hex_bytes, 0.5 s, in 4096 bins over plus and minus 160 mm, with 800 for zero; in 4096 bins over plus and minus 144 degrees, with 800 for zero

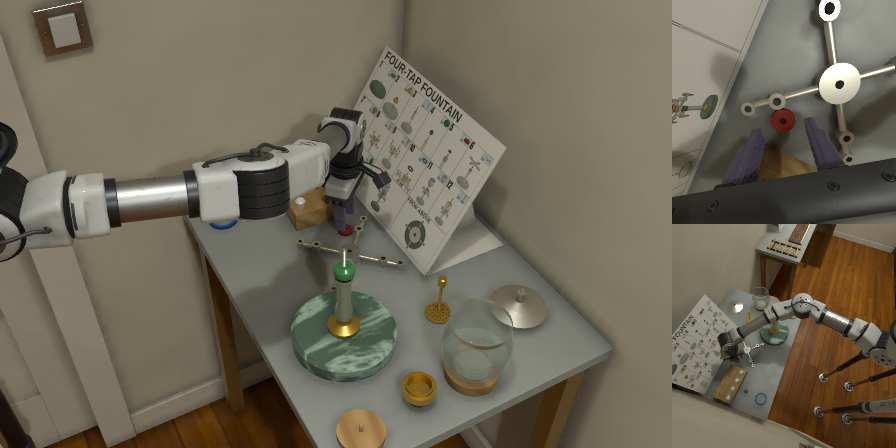R 15 1021 1140, 0 100 -1, -34 -1 -94, 47. Base. Camera 1063, 0 67 74, 100 0 0

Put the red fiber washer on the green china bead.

7FC7F385280080380B928800800800
